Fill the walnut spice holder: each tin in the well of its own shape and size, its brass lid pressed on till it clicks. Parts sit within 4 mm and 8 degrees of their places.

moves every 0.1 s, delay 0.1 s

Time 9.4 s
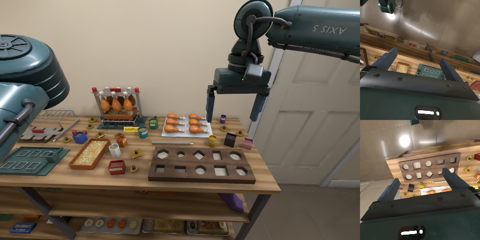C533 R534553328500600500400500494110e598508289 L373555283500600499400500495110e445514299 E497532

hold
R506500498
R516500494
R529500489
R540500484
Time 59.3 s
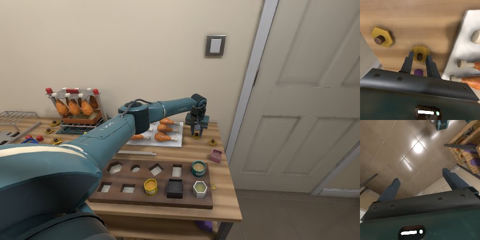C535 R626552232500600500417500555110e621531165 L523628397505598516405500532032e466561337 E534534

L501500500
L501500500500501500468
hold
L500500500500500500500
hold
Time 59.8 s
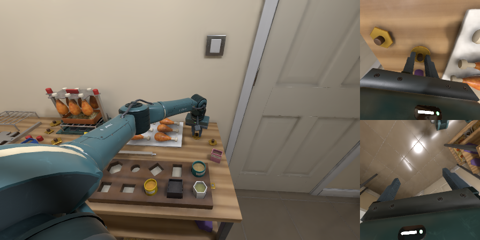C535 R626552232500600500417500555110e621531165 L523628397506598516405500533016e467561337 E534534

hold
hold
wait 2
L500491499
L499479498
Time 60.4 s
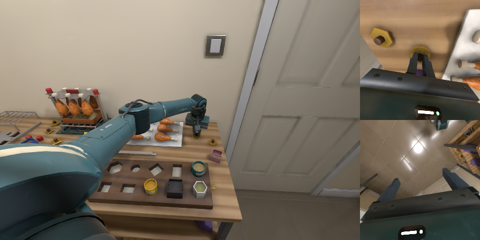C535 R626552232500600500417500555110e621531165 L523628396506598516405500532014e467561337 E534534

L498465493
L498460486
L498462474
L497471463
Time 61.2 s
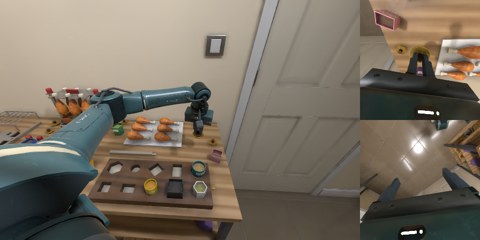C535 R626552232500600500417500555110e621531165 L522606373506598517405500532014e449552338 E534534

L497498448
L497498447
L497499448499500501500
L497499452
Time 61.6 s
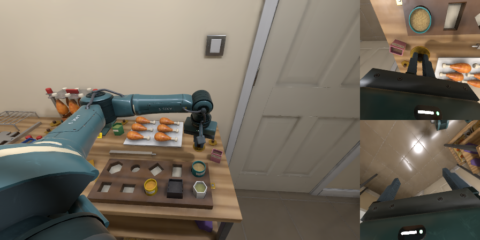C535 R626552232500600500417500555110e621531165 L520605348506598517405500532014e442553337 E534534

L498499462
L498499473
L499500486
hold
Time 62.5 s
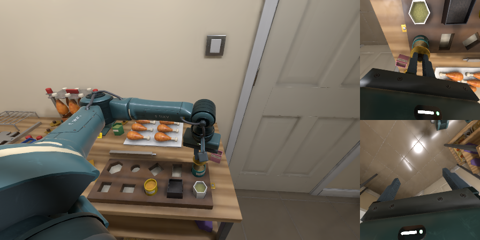C535 R626552232500600500417500555110e621531165 L520606337506599516405500532014e442554337 E534534

L500521501
L500519501
L500516501500500499500
L500516501
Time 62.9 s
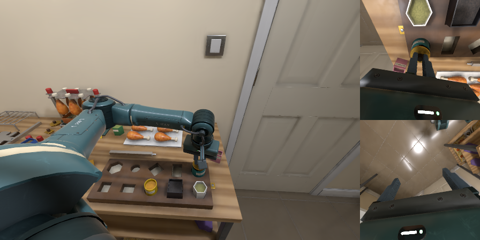C535 R626552232500600500417500555110e621531165 L520613337506598517405500532014e442556337 E534534

L500515501
L500519501
L501519501
hold
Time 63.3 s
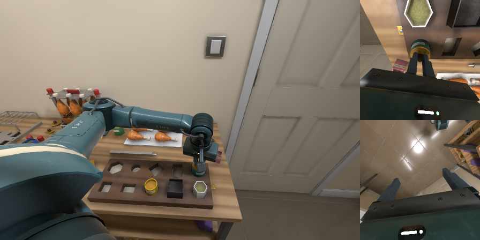C535 R626552232500600500417500555110e621531166 L520615338507598518405501532014e442558337 E534534

hold
L500511501
L500504501
L500499500
L500496500
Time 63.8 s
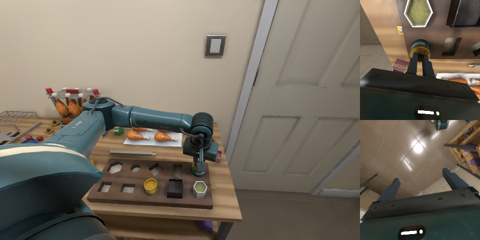C535 R626552232500600500417500555110e621531165 L520615337506598517405500532014e442557336 E534534

L500495500
hold
hold
hold
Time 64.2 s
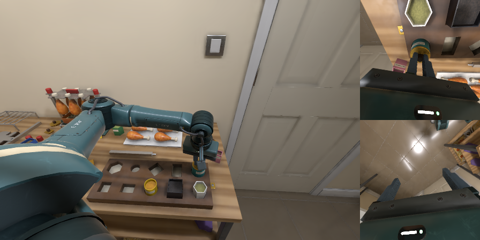C535 R626551232500600500417500555110e621531165 L520614337506598517405501532014e441557336 E534534

L500504500
L500507500500500500515
hold
L500501499
hold
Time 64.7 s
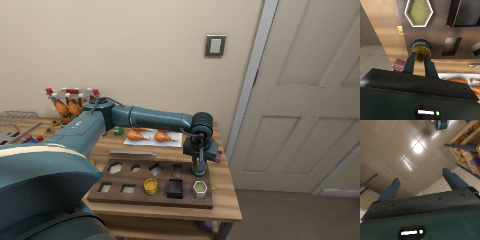C535 R626552232500600500417500555110e621531165 L520615337506598517405501532028e442558336 E534534

L500499501
L502495505
L506490511500501500500
L513490523500503500500
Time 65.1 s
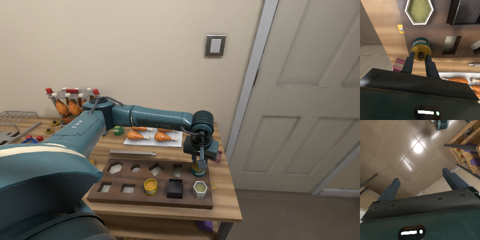C535 R626552232500600500417500555110e621531165 L521613339506598517405500533029e442557337 E534534

L519493534500503500500
L523497541500504500500
L524499544500504500500
L524499545500504500500
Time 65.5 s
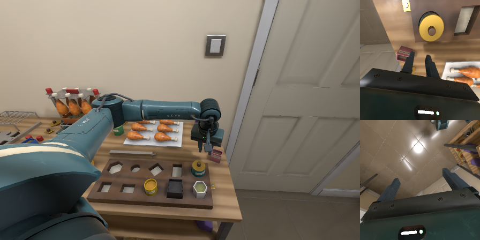C535 R626552232500600500417500555110e621531165 L529611355507598516407500538029e451555338 E534534

L524500545500504500500
L525502545501504500500
L524505544501504500503
L521514539501504499500
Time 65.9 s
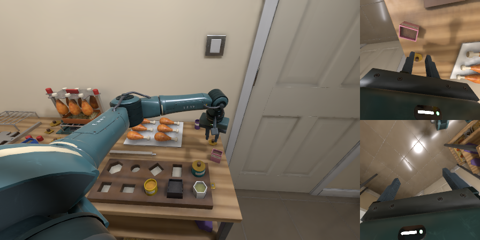C535 R626552232500600500417500555110e621531165 L539612374507599515410500543030e466555338 E534534

L516522531
L509525519501501500500
L504521509501501500500
L502513503
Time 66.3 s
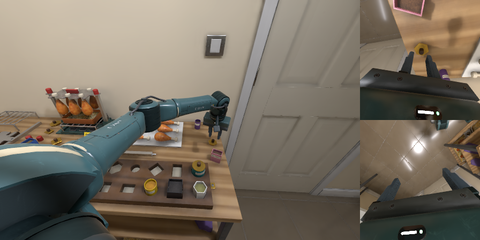C535 R625552232500600500417500555110e621531165 L544620383508599515411500545032e475557336 E534534

hold
hold
hold
L498506501
L496512502
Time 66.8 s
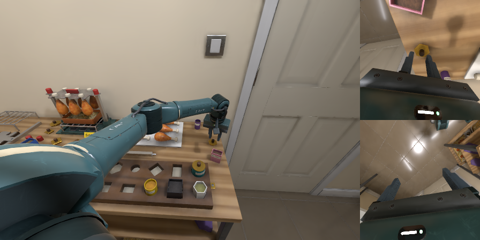C535 R626552232500600500417500555110e621531165 L544622383508598516411500546032e476559335 E534534

L497514502
L499512501
L501507500
hold
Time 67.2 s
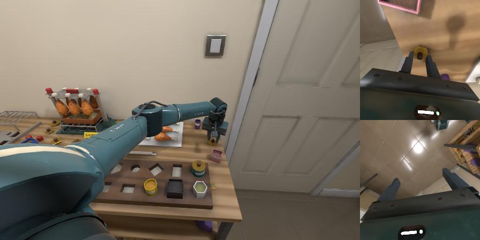C535 R626552232500600500417500555110e621531165 L543627384508598516411500545032e477561334 E534534

hold
L500500500500500500468
hold
hold
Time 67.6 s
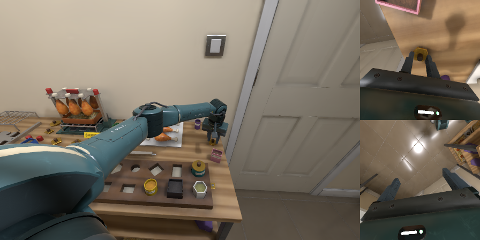C535 R626552232500600500417500555110e621531165 L543627384508598516411500545026e477561334 E534534

hold
hold
hold
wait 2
L500489499
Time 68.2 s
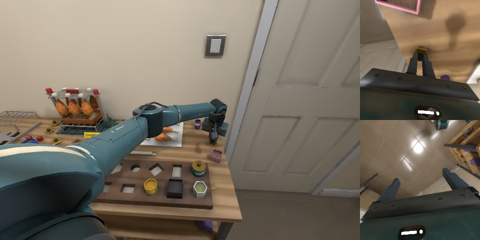C535 R626552232500600500417500555110e621531165 L543627384508598516411500545014e477561334 E534534

L499477497
L498462495
L495454491499501500500
L492456481499504500500
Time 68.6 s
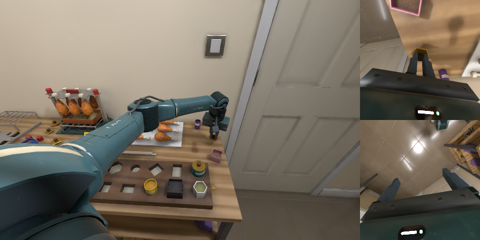C535 R626552232500600500417500555110e621531165 L543616382508598516411500546014e474557336 E534534

L488466469500508500500
L485481458500511500500
L482493451499513501500
L481500448499515501500
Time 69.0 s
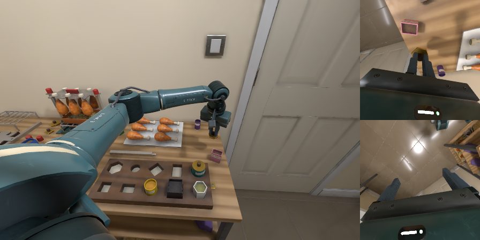C535 R626552232500600500417500555110e621531165 L537604366510598515419500558014e458552339 E534534

L480501447499515500500
L480501447499515500500
L480501445499515500500
L481502446499515501500
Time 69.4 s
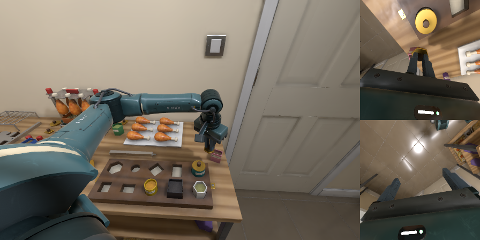C535 R626552232500600500417500555110e621531165 L528604344513598512433500574014e446552338 E534534

L480502446499515501500
L481501449499514501500
L482502452499513500500e488498498
L487503462499511500500
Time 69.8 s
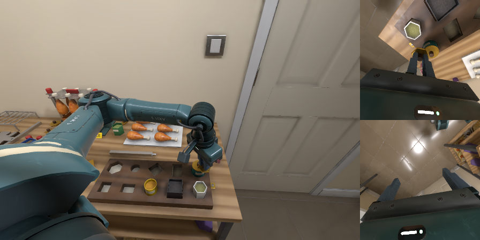C535 R626552232500600500417500555110e621531165 L521604325515598510447500585014e441553337 E534534

L491503475500507500500
L496502487
L499501496499501500500
hold
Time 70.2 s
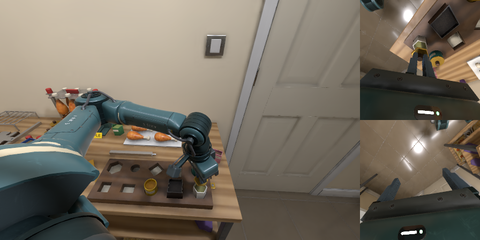C535 R626552232500600500417500555110e621531165 L518605315516598508455500589014e439553337 E534534

L500500500
L500502500
L500509500501501500500
L501518500
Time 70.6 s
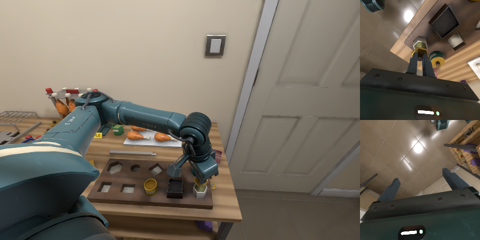C535 R626552232500600500417500555110e621531165 L518605315516598507455500589014e439553336 E534534

L501521500
L501519501
L501517501
L501516500
